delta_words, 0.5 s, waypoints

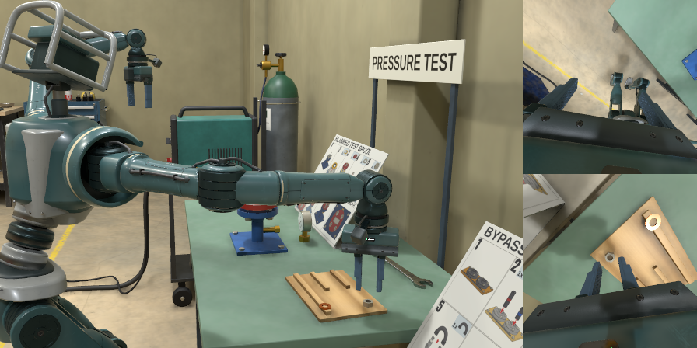R 224 443 991, 1 100 1, -97 1 24, 30. L -405 121 1711, 0 100 0, 65 0 -76, 110. Base. Camera 499, 0 21 98, 100 0 0

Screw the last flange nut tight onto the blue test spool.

R down 34 away 1 tipaway 0 L right 0 B500500500
